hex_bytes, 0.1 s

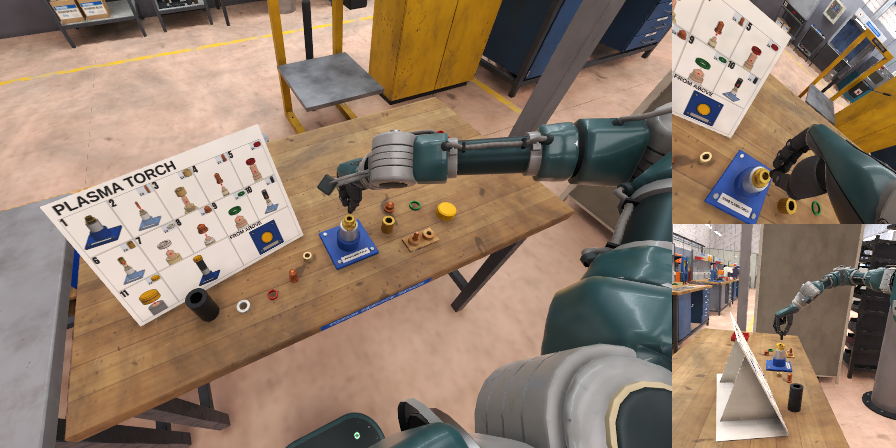R 30 490 431, 0 100 0, -40 0 91, 3, tips 16 37 124, 24 54 125, 6 56 126, -10 43 57, -22 41 51. Base. Head -24 53. Camera 657, 0 80 60, 100 0 0

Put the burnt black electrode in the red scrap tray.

80B7E97F27F77FB800FFF8008008008008008008008008008008008008008008008687BC7FF800800
